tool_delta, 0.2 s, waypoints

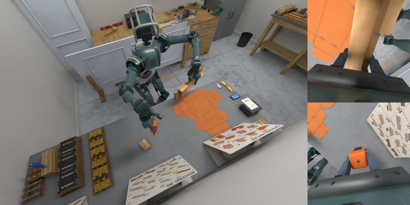R -60 681 304, 21 98 -3, -8 -1 -100, 42. L 301 858 809, 2 100 -1, -70 2 71, 58. Base. Camera 1035, -7 82 57, 100 8 0

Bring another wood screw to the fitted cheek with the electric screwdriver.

R499500498500500500491 L500501497500501500461 B501508507
